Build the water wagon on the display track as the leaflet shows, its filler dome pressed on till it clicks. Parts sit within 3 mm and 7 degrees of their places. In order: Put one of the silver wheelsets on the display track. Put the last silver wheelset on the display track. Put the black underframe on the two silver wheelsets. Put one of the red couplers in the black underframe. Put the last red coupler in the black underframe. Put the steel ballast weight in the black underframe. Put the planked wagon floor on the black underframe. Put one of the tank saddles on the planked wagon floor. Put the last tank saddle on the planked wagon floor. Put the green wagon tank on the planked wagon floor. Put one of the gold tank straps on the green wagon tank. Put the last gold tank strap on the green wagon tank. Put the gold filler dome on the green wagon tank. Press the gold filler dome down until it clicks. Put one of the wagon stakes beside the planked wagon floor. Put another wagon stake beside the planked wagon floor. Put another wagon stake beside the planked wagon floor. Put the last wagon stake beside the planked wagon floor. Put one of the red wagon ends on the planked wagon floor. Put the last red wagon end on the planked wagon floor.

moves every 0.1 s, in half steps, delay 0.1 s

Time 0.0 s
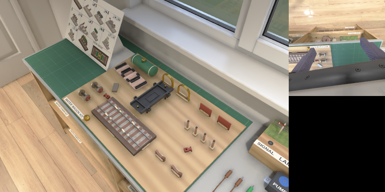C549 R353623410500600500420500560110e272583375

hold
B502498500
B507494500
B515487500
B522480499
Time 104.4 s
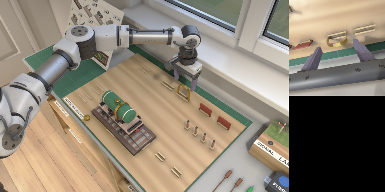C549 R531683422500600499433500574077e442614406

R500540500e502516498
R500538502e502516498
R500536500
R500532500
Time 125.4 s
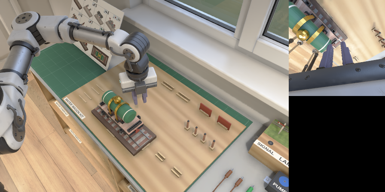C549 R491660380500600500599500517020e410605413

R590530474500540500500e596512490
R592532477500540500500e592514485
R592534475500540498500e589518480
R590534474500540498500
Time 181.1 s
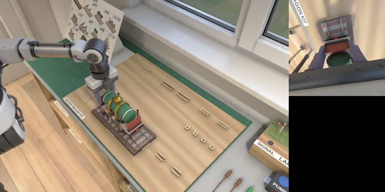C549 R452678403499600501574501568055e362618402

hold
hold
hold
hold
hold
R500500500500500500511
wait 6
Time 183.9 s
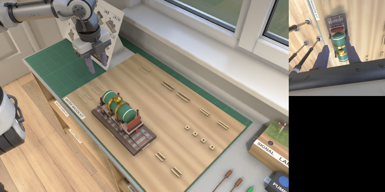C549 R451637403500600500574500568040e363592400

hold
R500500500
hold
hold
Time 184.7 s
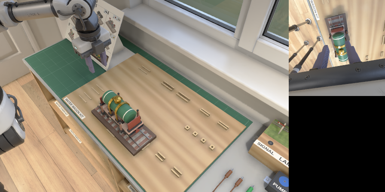C549 R451637403500600500574500568040e363592400

done
